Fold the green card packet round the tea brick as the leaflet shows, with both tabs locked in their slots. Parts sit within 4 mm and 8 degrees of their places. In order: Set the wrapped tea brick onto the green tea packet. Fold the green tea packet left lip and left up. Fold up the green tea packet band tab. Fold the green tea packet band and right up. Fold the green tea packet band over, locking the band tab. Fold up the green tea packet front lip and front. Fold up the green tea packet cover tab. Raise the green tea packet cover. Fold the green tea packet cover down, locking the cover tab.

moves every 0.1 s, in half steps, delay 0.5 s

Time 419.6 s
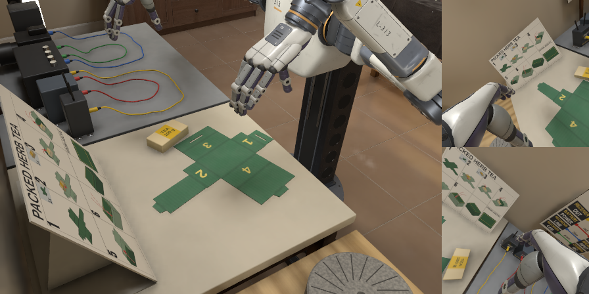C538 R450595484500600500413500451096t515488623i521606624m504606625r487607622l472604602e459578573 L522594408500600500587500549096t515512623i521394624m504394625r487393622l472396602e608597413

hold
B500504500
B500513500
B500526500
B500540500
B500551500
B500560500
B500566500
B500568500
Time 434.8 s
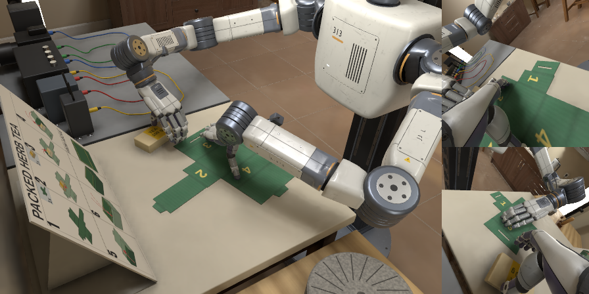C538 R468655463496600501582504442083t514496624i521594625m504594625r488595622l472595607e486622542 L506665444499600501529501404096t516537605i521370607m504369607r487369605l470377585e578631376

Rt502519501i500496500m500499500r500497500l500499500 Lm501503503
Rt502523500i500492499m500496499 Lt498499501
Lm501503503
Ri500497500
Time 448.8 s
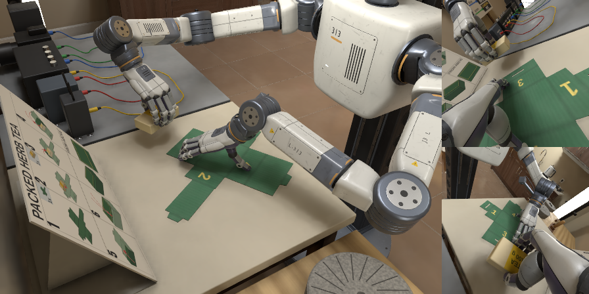C538 R462642462500600500583500444053t515513624i521581625m504581625r487581621l472579609e485614535 L499665438498600501595502468096t517536606i521370607m503370608r487369605l469376585e583632374

L489514486501452496500t500499501e477508520
L491514487501452496500e475504522
L491514487502454494500
L491514487500454494500m497505503
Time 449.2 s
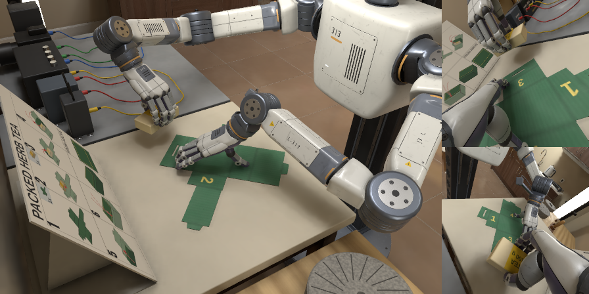C538 R462642462500600500583500444053t515513624i521581625m504581625r487581621l472579609e485614535 L497665436498600500600502496096t517536606i521370607m504370608r487369605l469376585e580634376

L491514487502452494500
L491514489501452496500t502499501
L493514488501452496500
L493514489502454494500
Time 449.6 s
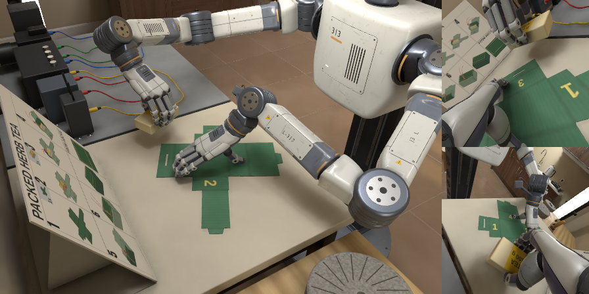C538 R462642462500600500583500444053t515513624i521581625m504581625r487581621l472579609e485614535 L495665434498600500597502524096t515537605i521370607m504370608r487369605l469376585e576635380

L493514488502454494500
L493504489501462496500
L496482493503476497500
L504462495503494497500e490478497
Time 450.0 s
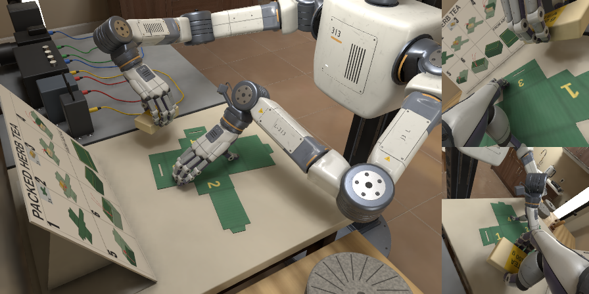C538 R462642462500600500583500444053t515513624i521581625m504581625r487581621l472579609e485614535 L494665432498600500586502550096t514537605i521370607m504370608r487369605l469376585e571636384

Rr501498500l499499500 L517446492502508499500m499502501e501472482
R508498494500508500500 L528448490501520498500t499500500m502496498e517474465
R520500481500522500500e501506519 L537462486501530498500m502495497e534484456
R530502469500536500500e500510527 L540476485501538498500
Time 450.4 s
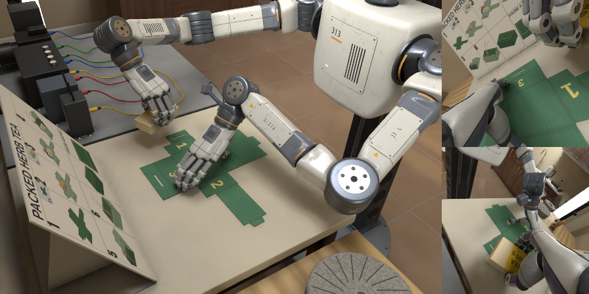C538 R462642462500600500583500444053t515513624i521581625m504581625r487581621l472579609e485614535 L492665430498600499570502571096t515537605i521370607m504370608r487369605l469376585e567637390

R534504464498542499500e502514530 L542484485500540500500m501498499
R536502465498542499500e502514528 L542486485500540500500
R536502465498542499500 L542486485500540500500
R533502466500542500500 L540486485500540500500
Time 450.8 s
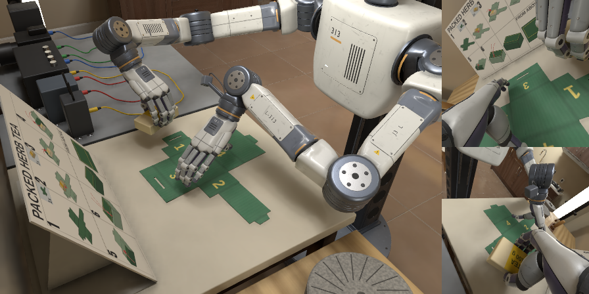C538 R462642462500600500582500443053t515513624i521581625m504581625r488581622l472579609e485614535 L494657429499600500572500570096t516536606i521370607m502374611r487369605l469376585e567633387

R534502464500542500500 L541486483502540501500
R533502466500542500500 L541486483500540500500
R536504465500542500500 L542486483500540500500
R535504467500542500500 L542484485500540500500
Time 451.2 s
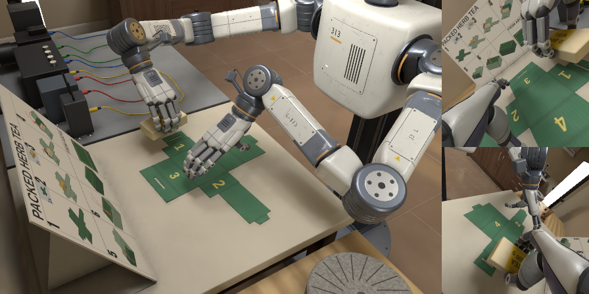C538 R468643455500600500566500425053t515513624i521581625m504581625r488581622l471579609e485617540 L502653426500600500587500550096t515536606i521370607m504369608r487369605l469376585e575631378

R536502465500542500500 L542484485502540499500
R534502464498542499500 L540486485502540499500
R536502465498542499500 L541486483500540500500
R534502464500542500500 L541486483500540500500
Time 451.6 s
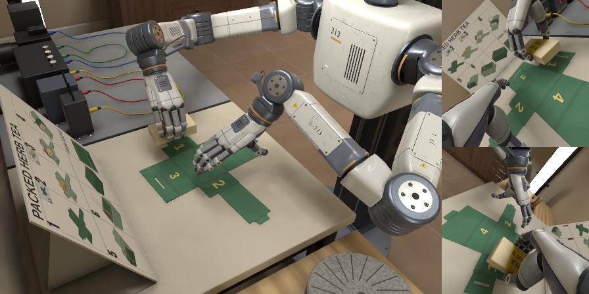C538 R474643449500600500543500410053t515513624i521581625m504581625r488581622l471579609e485618543 L510650423500600500597500525096t515536606i521370607m504369608r487369605l469376585e586630371

R536502465500542500500 L542484483500540500500
R534502464500542500500t500515498r500498500l501499500e498488472 L542484485500540500500
R536502465500542500500 L542486485500540500500
R533500466499540502500 L540486485501538498500
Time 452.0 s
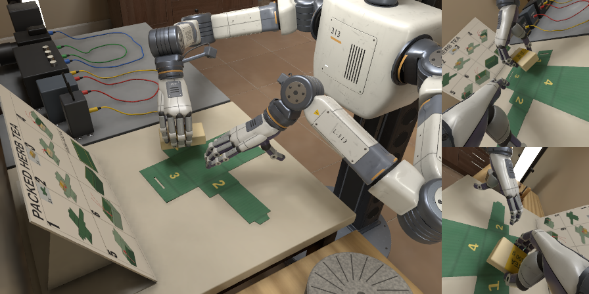C538 R481644442500600501517501401053t515513624i521581625m504581625r488581622l471579609e486618543 L518648421500600500600500499096t515536606i521370607m504369608r487369605l469376585e598628365

R530502469499536502500 L538488484502536499500
R521502477500528500500 L529490488502528499500
R512500487 L516496494500516500500
hold
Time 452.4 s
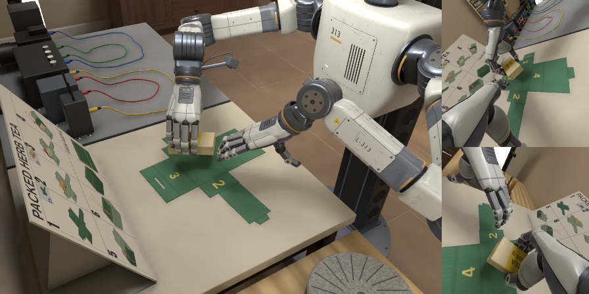C538 R487645436500600500490500401053t515513624i521581625m504581625r488581622l472579609e485618539 L525645417499600499596500473096t515536606i521370607m504369608r487369605l469376585e609625361

hold
R499500502
R496500505
R479498527
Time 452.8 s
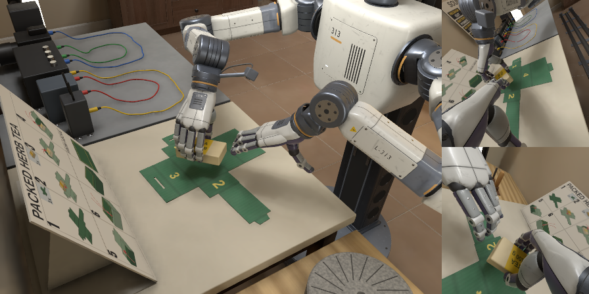C538 R493645430500600500467500406053t515513624i521581625m504581625r488581622l472579609e485617532 L532642415500600500587500451096t515536606i521370607m504369608r487369605l469376585e617623359

R457496552
R437496579
R429496592
R426494595e506492598
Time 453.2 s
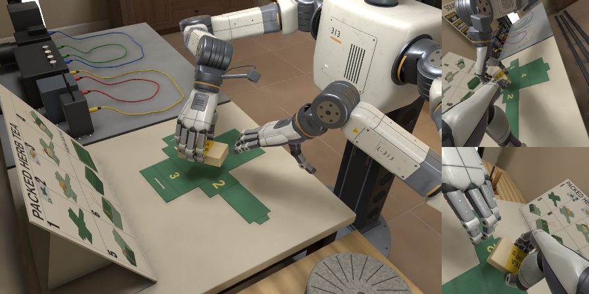C538 R493645429500600500465500406053t515513624i521581625m504581625r488581622l472579609e486616531 L533642415500600500586500449096t515536606i521370607m504369608r487369605l469376585e617623359

R425494592e510488593
R424494594 Le501492498
R424494594 L496500501
R427494591 L474508511
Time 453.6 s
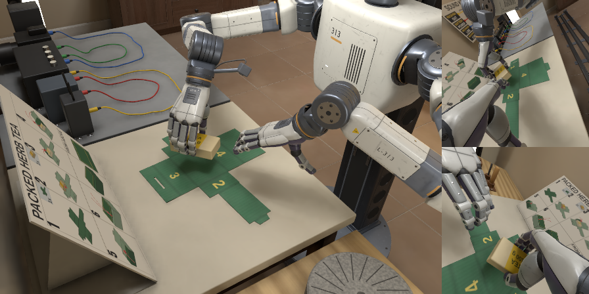C538 R486645437500600500465500406053t515513624i521581625m504581625r488581622l472579609e485617540 L533642415500600500586500449096t515536606i521370607m504369608r487369605l469376585e617623359

R434496583 L448520522
R442496570 L423530534
R451498559 L407534539
R464496546 L401536544500500500500
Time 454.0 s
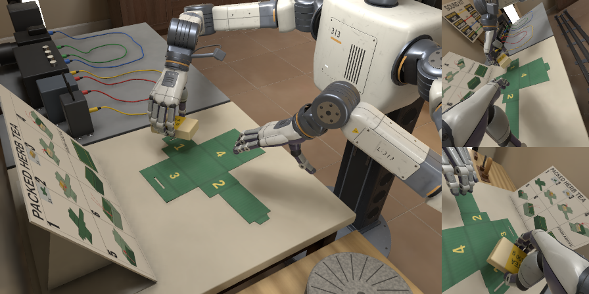C538 R472644455500600500465500406053t515513624i521581625m504581625r488581622l472579609e487615558 L533642415500600500586500449096t515536606i521370607m504369608r487369605l469376585e617623359

R476498532 L404536542
R486498519t501515498m501495499r499498500 L404536542
L405536541
L411538538
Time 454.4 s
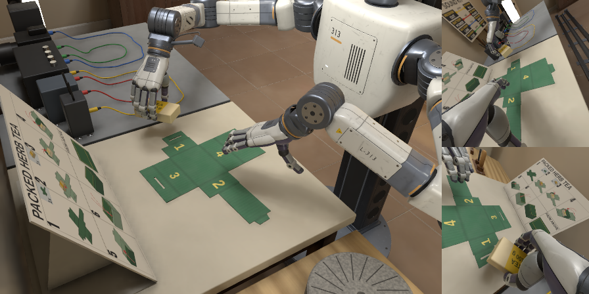C538 R460643471500600500465500406053t515513624i521581625m504581625r488581622l472579609e490615570 L525645418500600500586500449096t515536606i521370607m504369608r487369605l469376585e609625361

L424538532
L450544521
L474550511
L493548502
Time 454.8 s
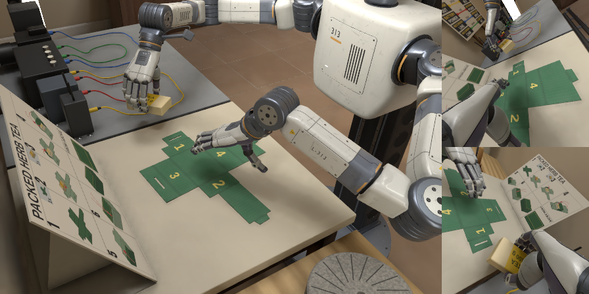C538 R454642478500600500465500406053t515513624i521581625m504581625r488581622l472579609e492614574 L507652426501600500586499449096t515536606i521370607m504369608r487369605l469376585e591629368

L500536500
L501518498
hold
Lm500502501
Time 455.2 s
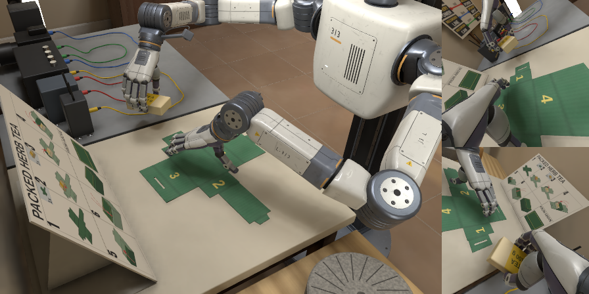C538 R454642478500600500465500406053t515513624i521581625m505581625r487581622l472579609e492614574 L492659432501600500586499449096t515536606i521370607m504369608r487369605l469376585e579632376

hold
hold
L502510499t500500501m500502502
hold
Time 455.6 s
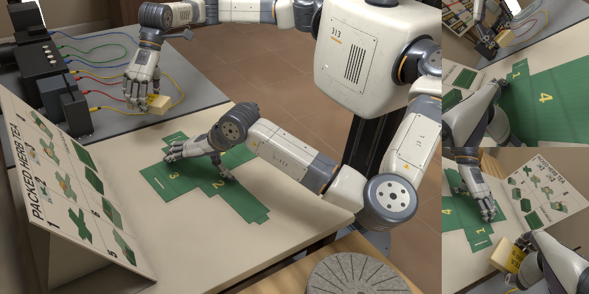C538 R454642478500600500465500406053t515513624i521581625m505581625r487581622l472579609e492614574 L491665433499600500586501449096t515536606i521370607m504368607r487369605l469376585e580636377

R499498498 Lm500503503
hold
R501498498 Lt499499501
Lt498499500
hold
Lt500499500
Rt499515498m499495498r501497500 L503510497499492498500m500504503
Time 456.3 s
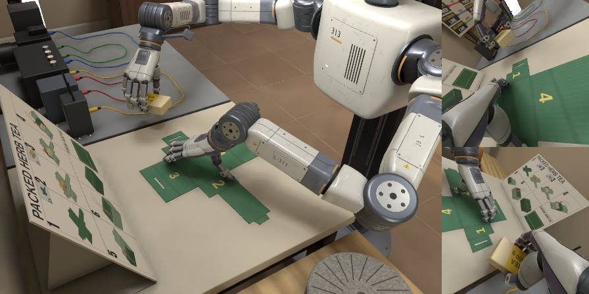C538 R454642478500600500465500406053t515513624i521581625m505581625r487581622l472579609e492614574 L491665433499600500586501450096t515537606i521370607m504369607r487369605l469376585e580636377

L508510494499478498500
L512510489501468496500t501499501
L515510486501462496500m498505503
L515510486501460496500
L514510487499460498500e509504497
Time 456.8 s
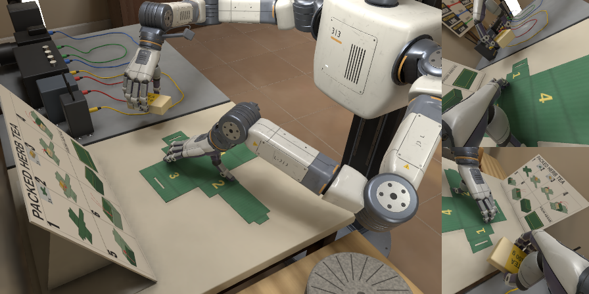C538 R455642478500600500465500406053t515513624i521581625m505581625r487581622l472579609e492614574 L491665433499600500586501450096t514537606i521370607m504369607r487369605l469376585e580636377

L514510487499460498500t503499502m498506503e507504498
L514510487499460496500m497506503
L514510487501460496500
L514512489501460496500
